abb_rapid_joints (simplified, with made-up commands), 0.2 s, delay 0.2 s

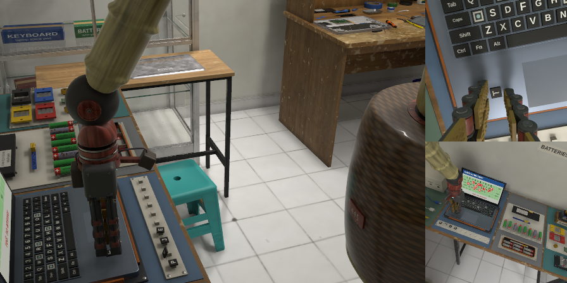R joints 5 42 29 79 0 29 -5, 654 -54 46, 0 0 -100, 0 -100 0, 20. Torso joints 380. Base. Camera 598 672 628, -16 -87 -47, -98 18 1
MoveAbsJ [5.0,42.4,28.7,78.9,0.1,29.5,-5.0], v10, fine, tool0;
g_MoveTo 20.1;
Set_torso [380.0];
Set_base [0.0,0.0,0.0];

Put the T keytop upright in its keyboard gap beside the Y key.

MoveAbsJ [5.1,42.6,28.7,78.7,0.1,29.6,-13.5], v10, fine, tool0;
Set_base [0.2,0.0,0.0];
